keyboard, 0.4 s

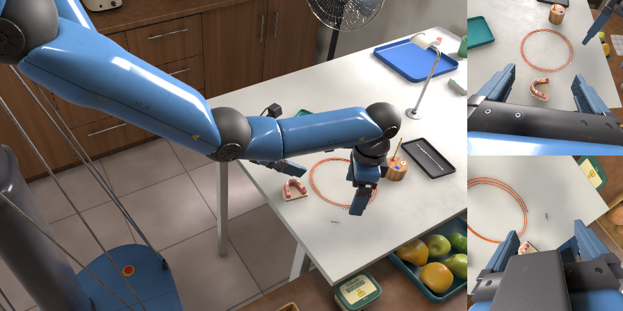R 296 733 601, 0 100 0, -14 0 -99, 94. L 153 712 698, 75 62 24, 31 0 -95, 94. Base. Camera 1736, 1 71 70, 100 -1 0

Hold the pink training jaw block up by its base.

R> f13 w1 L> f13
